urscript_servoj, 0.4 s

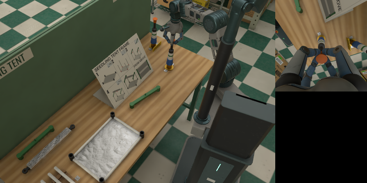R joints -50 -9 26 83 0 71 49, 388 494 240, 0 0 -100, 98 18 0, 16, tips 0 -16 157, 18 0 157, 0 20 157, -18 0 157. Torso joints 588. Base. Camera -911 156 1336, 58 26 -77, 41 -91 0
servoj([-0.8677, -0.1644, 0.4463, 1.4542, 0.0074, 1.2403, 0.8466])
rq_move(229)
set_thumb([0.000, -0.016, 0.157])
set_index([0.018, 0.000, 0.157])
set_middle([0.000, 0.020, 0.157])
set_ring([-0.018, 0.000, 0.157])
set_torso([0.588])
set_base([0.000, 0.000, 0.0000])

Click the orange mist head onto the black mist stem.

servoj([-0.8692, -0.1616, 0.4302, 1.4190, 0.0062, 1.2926, 0.8454])
rq_move(164)
set_thumb([0.000, -0.043, 0.157])
set_index([0.043, 0.000, 0.157])
set_middle([0.000, 0.044, 0.157])
set_ring([-0.043, 0.000, 0.157])
set_base([0.000, 0.000, -0.0001])
